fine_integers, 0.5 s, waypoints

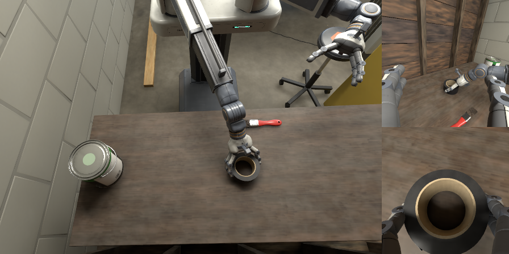R 760 81 31, 60 21 -77, 33 -94 0, 106, tips 0 -63 147, 12 60 147, -12 62 147. L 531 337 327, 79 -60 -11, -60 -80 3, 126, tips 0 75 145, 12 -74 147, -12 -74 147. Camera 975 -96 885, -42 -3 -91, 2 100 -5
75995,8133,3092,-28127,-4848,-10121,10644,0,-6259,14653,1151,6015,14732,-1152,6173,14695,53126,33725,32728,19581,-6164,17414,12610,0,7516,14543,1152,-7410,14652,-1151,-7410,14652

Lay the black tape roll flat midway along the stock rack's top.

76021,8160,3015,-28149,-4895,-10127,12610,0,-10029,12742,1152,9769,13190,-1151,9876,13102,53118,33745,32733,19579,-6171,17423,12610,0,7516,14543,1152,-7410,14652,-1151,-7410,14652
